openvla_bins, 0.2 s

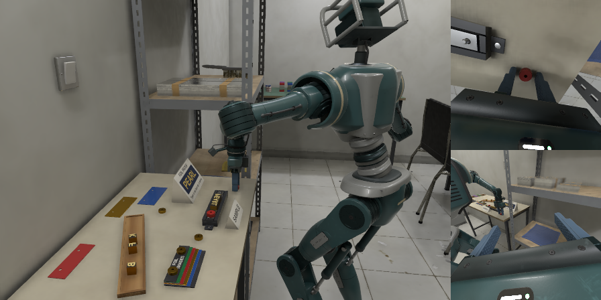R 486 -283 1641, -91 20 -37, -42 -51 75, 110. L 38 129 1271, 0 95 31, 14 -31 94, 39. Base. Camera 534, -1 -95 -31

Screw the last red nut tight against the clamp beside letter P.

128 128 128 128 128 128 255 128 128 128 128 128 128 34 128 128 128
